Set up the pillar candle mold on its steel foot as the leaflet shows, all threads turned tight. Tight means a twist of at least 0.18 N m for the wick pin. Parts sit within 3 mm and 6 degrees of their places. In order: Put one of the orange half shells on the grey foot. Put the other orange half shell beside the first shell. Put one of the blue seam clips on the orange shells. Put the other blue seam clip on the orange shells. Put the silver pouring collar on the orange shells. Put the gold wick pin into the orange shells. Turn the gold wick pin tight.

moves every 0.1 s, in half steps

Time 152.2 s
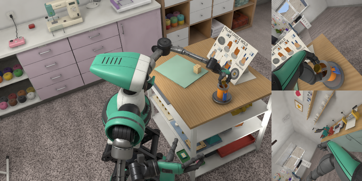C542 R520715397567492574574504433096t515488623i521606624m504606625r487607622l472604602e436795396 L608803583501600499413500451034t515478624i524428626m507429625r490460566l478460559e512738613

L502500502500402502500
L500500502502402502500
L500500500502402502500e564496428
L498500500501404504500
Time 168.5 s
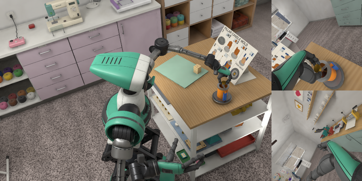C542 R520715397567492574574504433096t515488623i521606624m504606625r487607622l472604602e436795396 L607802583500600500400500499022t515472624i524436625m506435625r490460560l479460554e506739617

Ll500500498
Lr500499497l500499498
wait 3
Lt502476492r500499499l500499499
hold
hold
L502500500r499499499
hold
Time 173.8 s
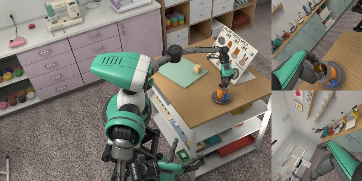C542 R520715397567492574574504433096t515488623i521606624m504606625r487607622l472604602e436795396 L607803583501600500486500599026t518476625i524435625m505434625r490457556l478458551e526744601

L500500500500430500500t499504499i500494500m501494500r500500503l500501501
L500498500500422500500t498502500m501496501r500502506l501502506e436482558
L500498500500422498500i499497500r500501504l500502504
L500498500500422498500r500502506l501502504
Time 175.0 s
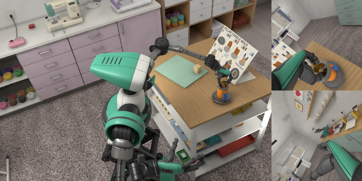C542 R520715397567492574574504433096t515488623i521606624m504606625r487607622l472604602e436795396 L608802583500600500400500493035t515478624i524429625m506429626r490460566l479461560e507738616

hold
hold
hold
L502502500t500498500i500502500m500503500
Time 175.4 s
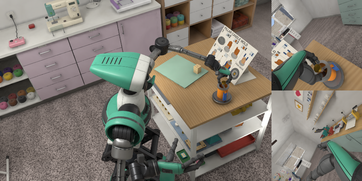C542 R520715397567492574574504433096t515488623i521606624m504606625r487607622l472604602e436795396 L607802583500600500400500490034t515478624i524429625m506429626r490460566l479461560e507738616

Lt500495500i500504500m500505500
L502500500m500506500
Lt500496500i500504500m500506500
Lt500501500i500504500m500506500
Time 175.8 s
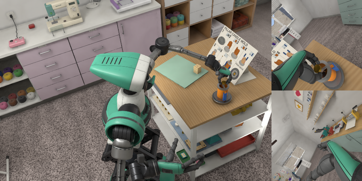C542 R520715397567492574574504433096t515488623i521606624m504606625r487607622l472604602e436795396 L608803583500600500400500490026t515475625i524433625m506435626r490460566l479461560e507738616

Li500504500m500501499
Li500504500
Li500504500
Li500502500
Lt501488497i499504498m500506498r500500499l500499499
Lt502479494i499509497m500510496r500500497l500500497
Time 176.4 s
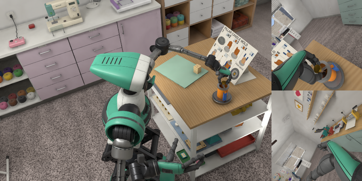C542 R520715397567492574574504433096t515488623i521606624m504606625r487607622l472604602e436795396 L608803583500600500400500490025t515476624i524437625m506435625r490460566l479461559e507738616

Lt502475492i498511496m500512495l501500497
Lt502477494r500500497l501500497
Lr500500497l501499497
hold
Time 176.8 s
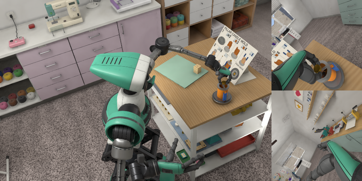C542 R520715397567492574574504433096t515488623i521606624m504606625r487607622l472604602e436795396 L608803583500600500400500490022t515474624i523438625m507436625r490460562l479461556e507738616

L500498502t502478493r500500497l500500498
Lr500500497l500500498
hold
Lr500499497l500499498
hold
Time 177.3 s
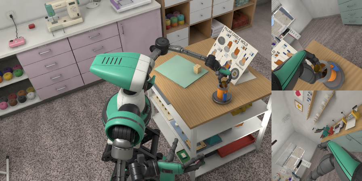C542 R520715397567492574574504433096t515488623i521606624m504606625r487607622l472604602e436795396 L608803583500600500400500490022t515474624i523437625m507436625r490459558l479460552e507738616

Lt502476492i498511496m499512495
L498498500500504500500t502472490i498514495m499514494r499499499l500499499
L498498500500512500500t503469489i498515495m499516494
L498498500500518500500t503470489r500499499
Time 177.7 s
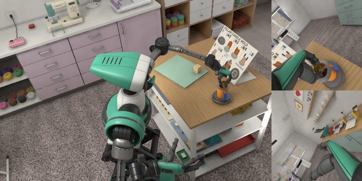C542 R520715397567492574574504433096t515488623i521606624m504606625r487607622l472604602e436795396 L608803583500600500400500496021t516473624i524437625m506436625r490458557l478459551e507738616

L498498500500520500500t501474491i498513496m499514495r500499499l500499500
L498498498500520500500t499480494i498510497m500511496
L498498498500520500500t498477493i498512496m500512495r500499499
L498498498500522500500t498474491i498514495m500513494
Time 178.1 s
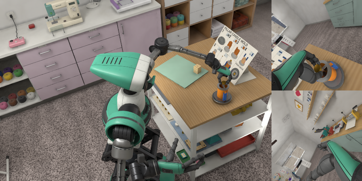C542 R520715397567492574574504433096t515488623i521606624m504606625r487607622l472604602e436795396 L608803583500600500401500511021t519473624i524437625m506437625r490457556l478458551e506738617

L498498498500522500500t498472489i498516494m500515493
L498498498500520500500t497472489m500514493
L497498496500520500500t496472489
L497498496498522500500
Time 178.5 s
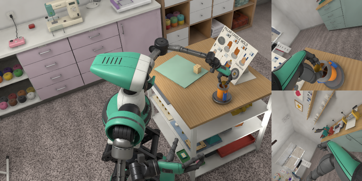C542 R520715397567492574574504433096t515488623i521606624m504606625r487607622l472604602e436795396 L608803583500600500403500526021t519472624i524437625m505437625r490457556l478458551e506739617

L497498496498522500500
L497498496500522500500t494473489
L497498496500520500500
L497498496500516500500
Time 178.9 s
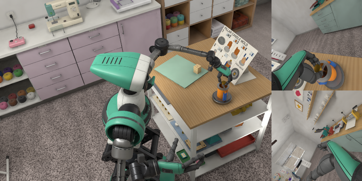C542 R520715397567492574574504433096t515488623i521606624m504606625r487607622l472604602e436795396 L608803583500600500408500539020t519472624i524437625m505437625r490457556l478458551e506739617

hold
Lt493472490i498515495
hold
Lt492473490
L497498496500508500500
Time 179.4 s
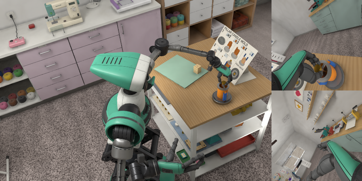C542 R520715397567492574574504433096t515488623i521606624m504606625r487607622l472604602e436795396 L608803583501600500409501541020t519472624i525438625m505437625r490457556l478458551e506740617

L498498498500518500500
L498498498500524500500
L498498498500526500500t492473489i497513495
L498498498500524500500
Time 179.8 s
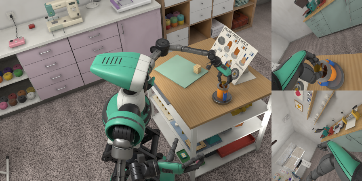C542 R520715397567492574574504433096t515488623i521606624m504606625r487607622l472604602e436795396 L607803583501600500417501555020t519472624i525438625m505437625r490457556l478458551e508740616

L498498498500522500500e509496495
L498498498500516500500t491473489
hold
L498498498500504500500
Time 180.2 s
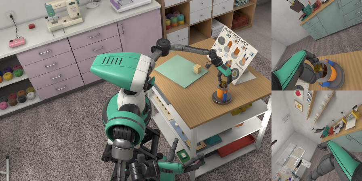C542 R520715397567492574574504433096t515488623i521606624m504606625r487607622l472604602e436795395 L607803583501600500422501562020t518472624i524438625m505437625r490457556l478458551e509740615

Lt490473489
hold
Lt494486496i499507498m501507497
L498498498500498500500t501500500i500500501m500501500
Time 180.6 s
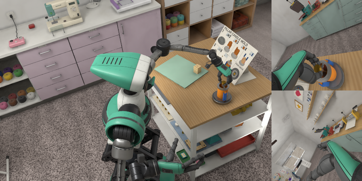C542 R520715397567492574574504433096t515488623i521606624m504606625r487607622l472604602e436795395 L607803583501600500422501562021t518473624i525437625m505437625r490457556l478458551e509740615

Lt500501500i500499500m500499500
Lt500501500i500498500m500499500
L498492500t500501499i500498499m500498499
L500476502t500502500i500497500m500498500
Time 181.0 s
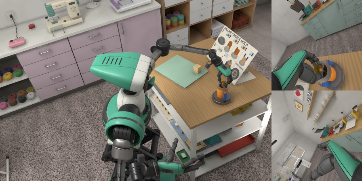C542 R520715397567492574574504433096t515488623i521606624m504606625r487607622l472604602e436795395 L607801583501600500421501562026t519475624i525435625m505434625r490457556l478458551e509740616

L496458501t499507500i500491500m500492500r500501504l501502502
L490442497t498512500i499486500m501486500r500501503l500501503
L473436494t497516500i499482500m501483500r500502507l501502506
L452436491500502502500t498515500i499483500m501484500r500501504l500501504
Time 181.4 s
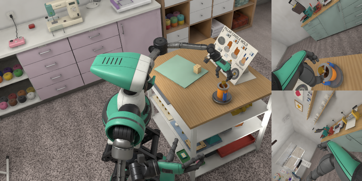C542 R520715397567492574574504433096t515488623i521606624m504606625r487607622l472604602e436795395 L603789582501600500421501562055t516488624i524419625m506418625r490459561l478460555e505738618

L442442488t498510500
L444450488500502500500r500500502l500500502
L454460491
L467472493r500500502
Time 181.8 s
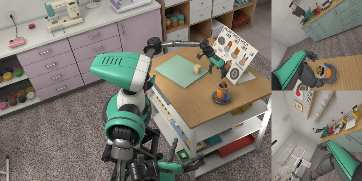C542 R519715397567492574574504433096t515488623i521606624m504606625r487607622l472604602e436795395 L592779580502600500422501563070t515496624i524411625m506411625r490459564l478460558e496739622

L479482495r500500502l500500501
L492492497500502502500
hold
Lr500501501l501500501
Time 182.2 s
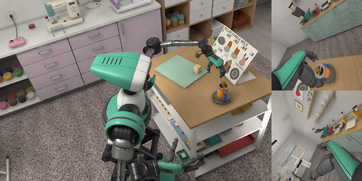C542 R520715397567492574574504433096t515488623i521606624m504606625r487607622l472604602e436795395 L590777579501600500423500563070t515496624i524411625m506411625r490459565l478460559e494740623

hold
hold
hold
hold
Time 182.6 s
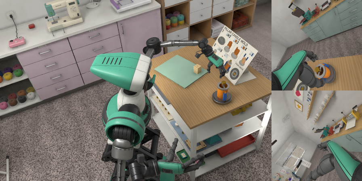C542 R520715397567492574574504433096t515488623i521606624m504606625r487607622l472604602e436795395 L590777579501600500423500563070t515496624i524411625m506411625r490460566l479460559e494740623

hold
hold
hold
hold
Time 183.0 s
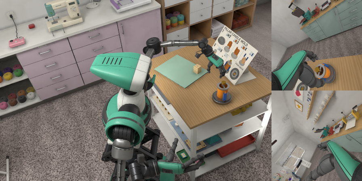C542 R520715397567492574574504433096t515488623i521606624m504606625r487607622l472604602e436795395 L590777579501600500423500563070t515496624i524411625m506411625r490460566l479460559e494740623

done
